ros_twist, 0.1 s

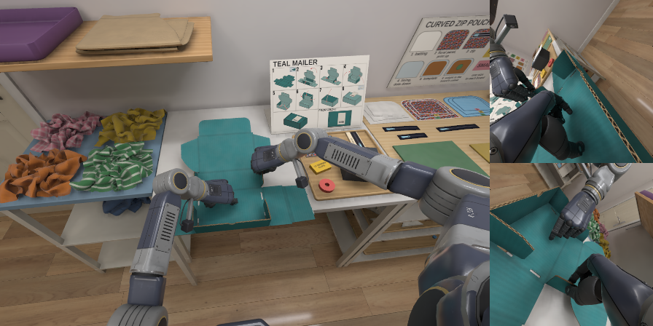R 582 -126 892, 36 -4 -93, 9 100 -1, 0, tips 14 43 124, 16 54 126, 6 44 71, -9 40 63, -21 39 57. L 505 17 837, 29 0 -96, -3 100 -1, 38, tips 13 -8 124, 15 -79 125, 7 -44 73, -10 -40 65, -21 -40 58. Base. Head -7 49. Camera 106 -10 1490, 66 -8 -75, -12 -99 0

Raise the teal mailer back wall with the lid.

right_twist: {linear: {x: -0.101, y: -0.001, z: -0.015}, angular: {x: -0.05, y: -0.52, z: -0.03}}
right_gripper: {position: 0.000}
right_thumb: {thumb_x: 0.000, thumb_y: 0.000, thumb_z: 0.000}
right_index: {index_x: 0.000, index_y: 0.000, index_z: 0.000}
right_middle: {middle_x: 0.000, middle_y: 0.000, middle_z: 0.000}
right_ring: {ring_x: 0.000, ring_y: 0.000, ring_z: 0.000}
right_little: {little_x: 0.000, little_y: 0.000, little_z: 0.000}
left_twist: {linear: {x: 0.000, y: 0.000, z: 0.000}, angular: {x: 0.00, y: 0.00, z: 0.00}}
left_gripper: {position: 0.037}
left_thumb: {thumb_x: 0.000, thumb_y: 0.000, thumb_z: 0.000}
left_index: {index_x: 0.000, index_y: 0.000, index_z: 0.000}
left_middle: {middle_x: 0.000, middle_y: 0.000, middle_z: 0.000}
left_ring: {ring_x: 0.000, ring_y: 0.000, ring_z: 0.000}
left_little: {little_x: 0.000, little_y: 0.000, little_z: 0.000}
cmd_vel: {linear: {x: 0.000, y: 0.000}, angular: {z: 0.00}}
head: {pan: 0.00, tilt: 0.00}
